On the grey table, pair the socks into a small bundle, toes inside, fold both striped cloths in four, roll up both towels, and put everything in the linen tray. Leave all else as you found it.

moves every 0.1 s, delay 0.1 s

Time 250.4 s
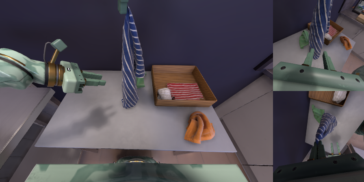C551 R492517342482595527543532416001e562492296 L469566320568559544555500416030e368532260 E500552

hold
hold
hold
hold
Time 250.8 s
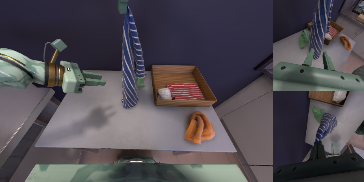C551 R492517342482595527543532416001e562492296 L469566320568559544555500416030e368532260 E500552

hold
hold
hold
R500499499501493498500 L499502500
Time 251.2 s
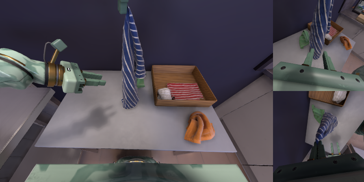C551 R492517342482595527543532416001e562492296 L469566320568559544555500416030e368532260 E500552

R500499499503486496500 L498504499
R500499499503483496500 L498506499500499501500
R501498498503483496500 L498506499e500498500
R501498498503483495500 L498507499499499500500
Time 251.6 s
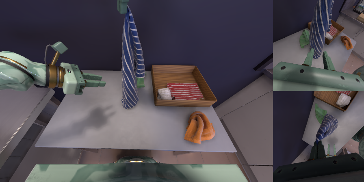C551 R492517342481595527560532427001e562492296 L468568320567559545556500417030e368532260 E500552

R500498498504483495500 L497507500
R499498498504483495500 L496508499500499501500
R500498499503483495500 L496508499500499501500
R501498499503483495500 L496508499
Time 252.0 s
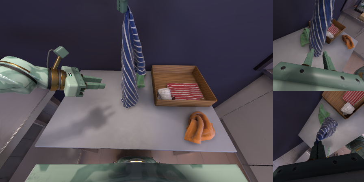C551 R492516341482594527578531446001e562491295 L467572320566560546557500418030e368533259 E500552

R501498498503483495500 L496508500
R500498498503483495500 L496509500500499500500
R500498498503483495500 L496509499
R500498499503483496500 L496509499500499501500
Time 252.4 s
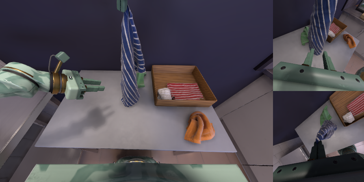C551 R492516341482595527591526469001e562490295 L465575320566560546558500418030e367534258 E500552

R500498499504483496500 L496509499
R501498498504483495500 L497509500
R500498498503483495500 L497509500499499500500
R500498498503483495500 L497509499
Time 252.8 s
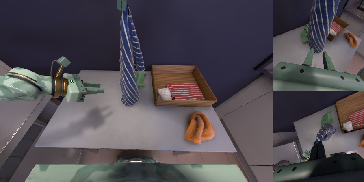C551 R492515340482595527598520494001e562489294 L464579320565560546558500419030e367536257 E500552

R500498498503483495500 L496509499500499501500
R501498498503483495500 L497509500500499501500
R500498498503483495500 L498508500
R500498499503483496500 L498508500500499500500
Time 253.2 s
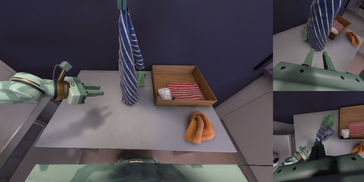C551 R492515340482595527597513519001e562489294 L462583320564561547559500419030e367537256 E500552

R500498499503483496500 L498508499
R500498498504483495500 L499507499
R500498498504483495500 L499507499500499501500
R500499498503482495500 L500507499
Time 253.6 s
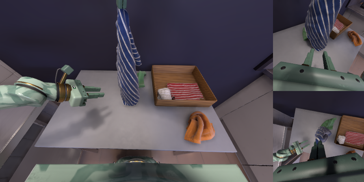C551 R492514339482595527590505544001e562488293 L462587320563561548560500420030e367538256 E500552

R501499499503483495500 L500506500
R501498499503483495500 L500506500
R500498498503483496500 L500507499499499500500
R500498498503483496500 L500506499
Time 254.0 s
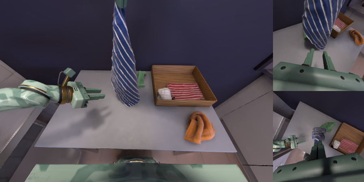C551 R492513339482595527576496565001e562487292 L462590320563562548561500421030e367539257 E500552

R500498498503483495500 L501506500
R500498498503483495500 L501506500500500501500
R500499498503483495500 L500507499
R501498499504483495500 L500507499
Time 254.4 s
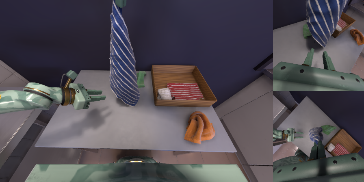C551 R492513338482595526557488582001e562487292 L462593320562562548561500421030e367540258 E500552

R501498499504483495500 L500506499
R500498498503483496500 L500506500499499500500
R500499498503483496500 L500506500
R500499498503483495500 L500506500500499501500
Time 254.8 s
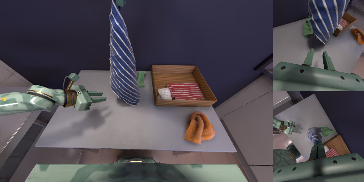C551 R492512338482595527534480592001e562486292 L462596320561563548562499421030e368541259 E500552

R500498498503483495500 L500506499
R500498498503483495500 L500506499
R500499499503483495500 L500505500
R500499499503483495500 L500505500
